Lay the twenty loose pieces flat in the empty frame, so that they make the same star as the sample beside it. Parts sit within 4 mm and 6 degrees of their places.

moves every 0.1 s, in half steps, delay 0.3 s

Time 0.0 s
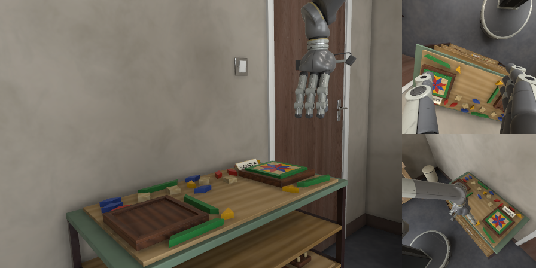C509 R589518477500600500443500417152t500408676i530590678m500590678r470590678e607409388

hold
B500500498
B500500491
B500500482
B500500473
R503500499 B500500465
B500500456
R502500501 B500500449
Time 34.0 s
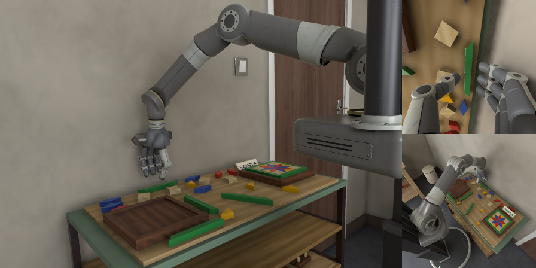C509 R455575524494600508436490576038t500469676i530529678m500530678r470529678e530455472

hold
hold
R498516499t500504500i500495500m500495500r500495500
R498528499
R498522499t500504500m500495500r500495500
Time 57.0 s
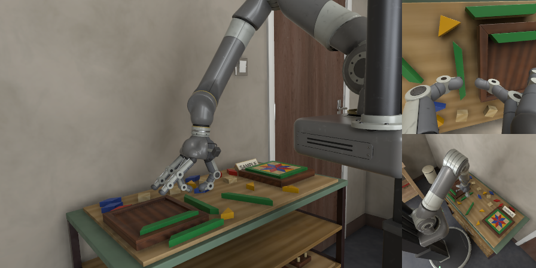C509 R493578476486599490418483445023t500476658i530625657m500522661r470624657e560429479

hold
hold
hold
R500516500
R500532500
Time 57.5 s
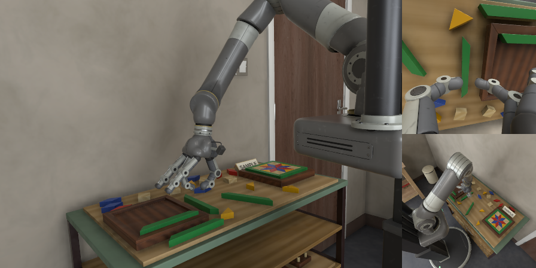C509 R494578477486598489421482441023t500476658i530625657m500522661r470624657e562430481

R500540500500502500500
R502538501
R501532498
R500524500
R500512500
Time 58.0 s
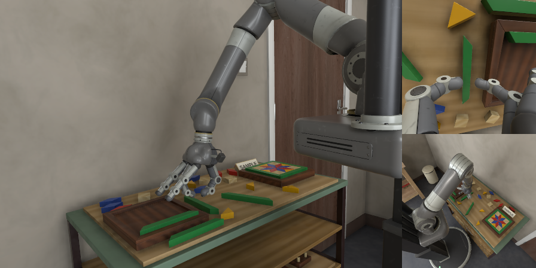C509 R494585478486598489420482442023t500476658i530625657m500522661r470624657e559434482

hold
hold
R500500500
hold
hold
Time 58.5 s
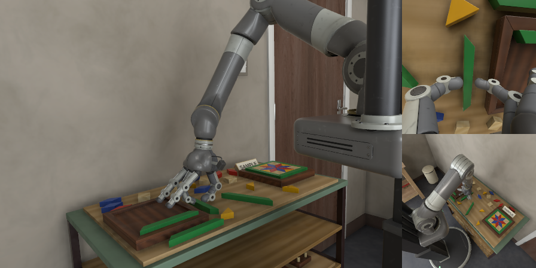C509 R494589478486598489420482442023t500476658i530625657m500522661r470624657e556437483

hold
Rt500505500m500494500
hold
Rt500505500m500494500
Rt500504500m500495500
Rt500499500i500499501m500498499
Rt500500499i500495504m500497498r500496503
Ri500493506r500494505
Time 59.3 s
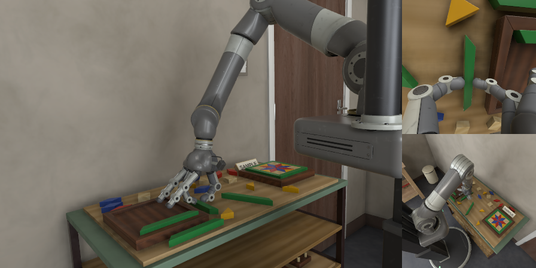C509 R494589478486598489420482442014t500479658i530625657m500517661r470624657e556437483

Rt500502498i500493506m500496498r500493506
Rt500502499i500493506r500493506
Ri500493505m500497499r500493505
R502490501i500496503r500496503
R502474501i500498502r500498501
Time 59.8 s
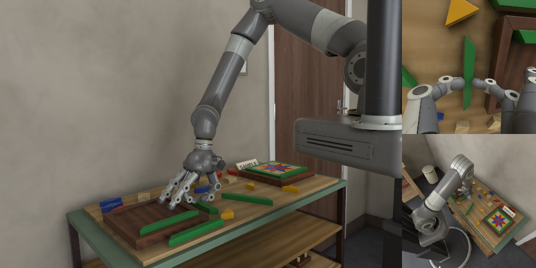C509 R494589478486598489420482442012t500480658i530618662m500515660r470618662e556437483

R498456499i500498501r500498501
R495440497i500499500
R481446486501498498500t500502499i500501499r500498501
R452468463502496497500i500499500
R436488451502496497500
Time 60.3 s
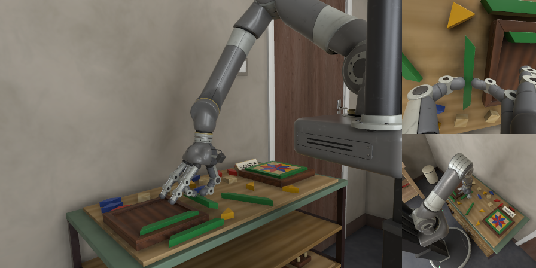C509 R494582477486598490420482442012t500480658i530612667m500515660r470612667e559433482

R440498453502498497500
R454502464502498497500
R466506475503498499500
R477508484502498501500
hold
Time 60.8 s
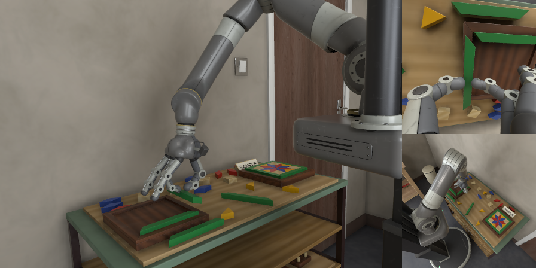C509 R481576467489599491421486440012t500480658i530610668m500515660r470610668e553430475

hold
hold
hold
hold
hold
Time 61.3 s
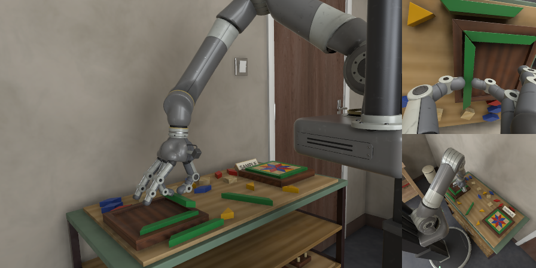C509 R477577465489599492422487439012t500480658i530610668m500515660r470610668e547432472

hold
R501502498503500499500
R502506497507500500500
R502510497509500501500
R501510498
R500510500
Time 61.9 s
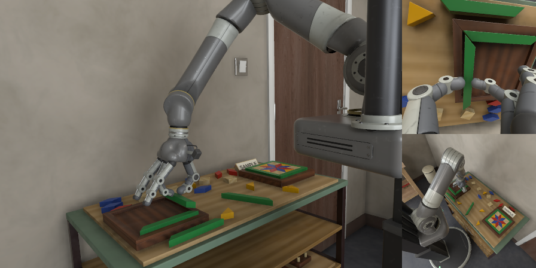C509 R477577465489599493422487439012t500480658i530610668m500515660r470610668e547432471

R502512501
R500512500
R501508498
R505504496
R509500494
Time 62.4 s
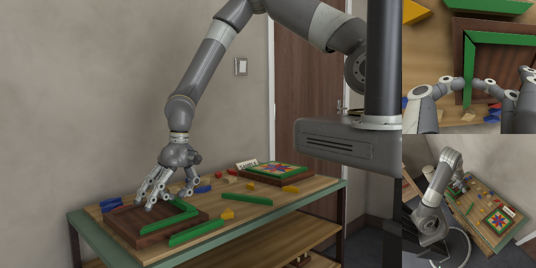C509 R478580464489599496422489438012t500480658i530610668m500515660r470610668e544432468

R508500495498500499500
R504506498498500496500
R502510501494500494500
R499508502
R502506501
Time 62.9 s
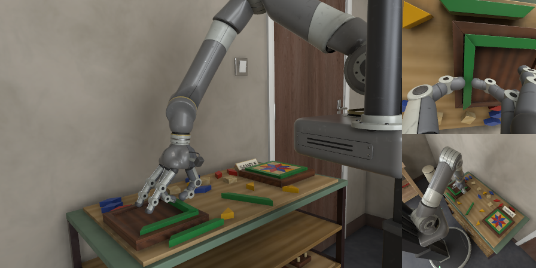C509 R479582463490599496422489438012t500480658i530610668m500515660r470610668e544432468

hold
R500500500
hold
hold
hold
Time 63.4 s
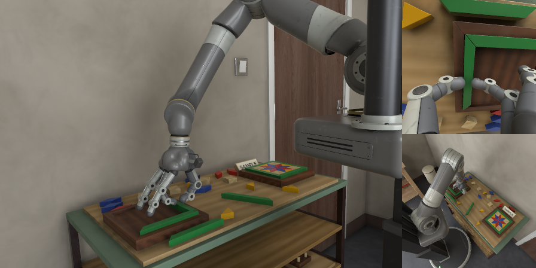C509 R479583463492599494422490438012t500480658i530610668m500515660r470610668e543435471

Rt500501500m500499500
Rt500501500m500499500
Rt500498500m500502500
Rt500496500m500503500
Rt500495500m500505500
Rt500488501i500507495m500513500r500507495
Rt500488500i500510493m500515500r500511493
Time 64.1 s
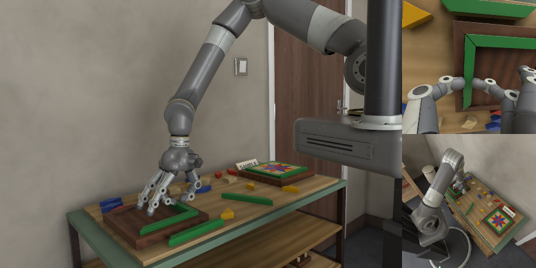C509 R479583463492599494422490438012t500480658i530610668m500515660r470610668e543435471

Ri500511492r500510492
Ri500507494r500508494
Ri500505496
hold
R502498501r500501499
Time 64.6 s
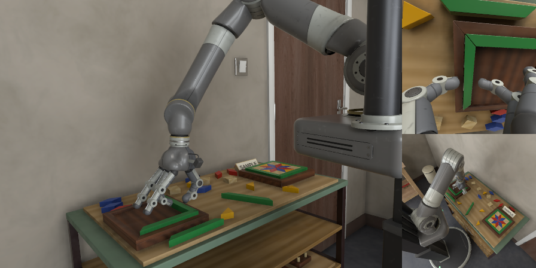C509 R479583463492599494422490438040t500467658i530619661m500531660r470619661e543435471

R498490503
R493474507
R479470522497506498500i500501500r500502498
R461480544493518493500
R442494563488526488500
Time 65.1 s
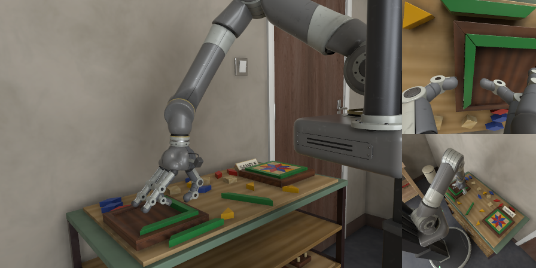C509 R479582464492599494422490438044t500465658i530624657m500533660r470623658e544435471

R429500576487530487500
R427502580486532489500
R431502577485532491500
R435500570485530493500
R439498564487526494500
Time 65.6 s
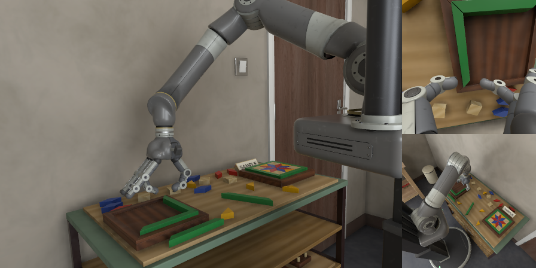C509 R466578477497599487412492454044t500465658i530624658m500533660r470623659e542444477

R449496556489522495500
R461498544494516499500
R474498531497510501500
R487498513
hold
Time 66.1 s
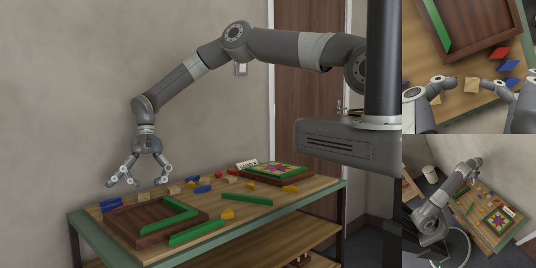C509 R450578495500596473402495480044t500465658i530624658m500533660r470623659e532467481

hold
R501498503500500500500
hold
R500500500
hold
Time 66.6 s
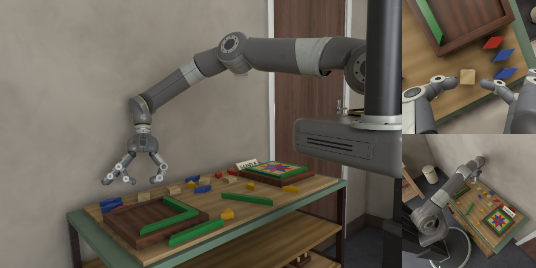C509 R446578499499596472401494484044t500465658i530624658m500533660r470623659e530473481

hold
R500514500
R498530499
R498540499
R500540500
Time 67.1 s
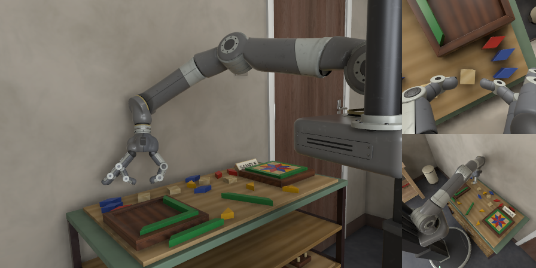C509 R446579499499596472401495484044t500465658i530624658m500533660r470623659e529474481

R502532501
R500524500
R500512500
hold
R500500500
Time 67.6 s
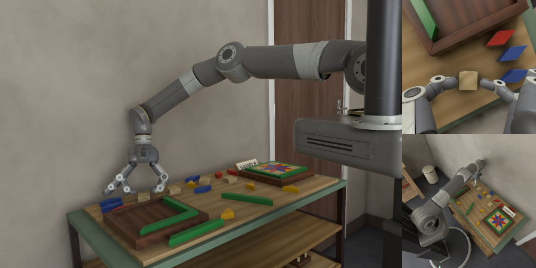C509 R446588499500596472401495484044t500465658i530624658m500533660r470623659e528480481

R500500500
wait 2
Rt500506500m500495500r500502498
Rt500507500
Rm500495500
Rt500504500m500495500
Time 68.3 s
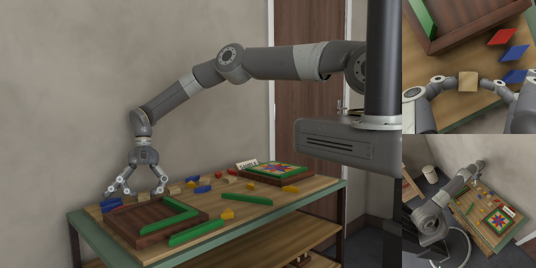C509 R446589499499596472401495484044t500465658i530624658m500533660r470623659e528481481

Rt500499500m500498499r500502498
Rt500500499i500498501m500497498r500499500
Ri500496503r500498502
Rt500501499i500496503m500497499r500498502
Ri500499501r500499501
hold
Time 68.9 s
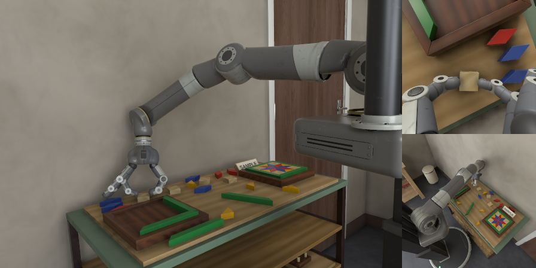C509 R446588499499596472401495484034t500470658i530623659m500527660r470621660e528481481

R500498500i500502498
R500482500r500499501
R501462498t500502500
R506442494i500497502
R512436484500498500500i500495504e520440505
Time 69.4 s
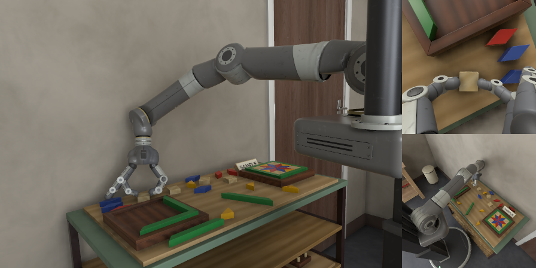C509 R446588499499596472401495484033t500470657i530617664m500527660r470618663e528481481

R529454457501488498500e528430503
R548478426501478498500
R557492411501474498500i500500499
R561496409501472498500
R561500409499472497500i500500499
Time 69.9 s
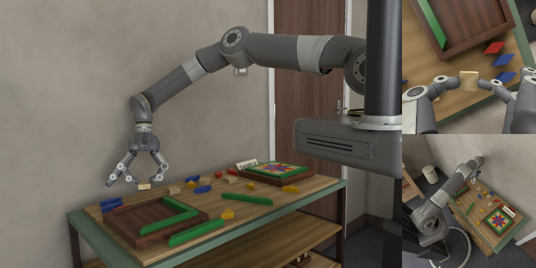C509 R449576494500596472402495480033t500470658i530613667m500527660r470617664e532467481

R561500409499472497500i500499501
R559500412501474498500
R556498417501474498500
R550500427499478497500
R541504438499482497500
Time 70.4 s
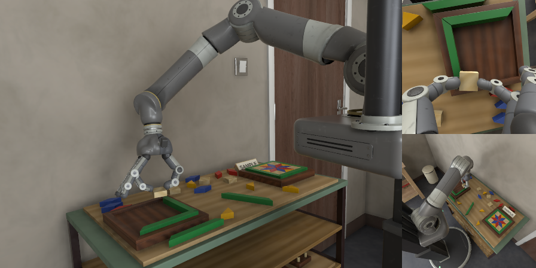C509 R466575469508596475411496455033t500470658i530612667m500527660r470617664e539449478

R530508455500488500500
R522510469500492500500
R512506484
R503502495498500499500
hold
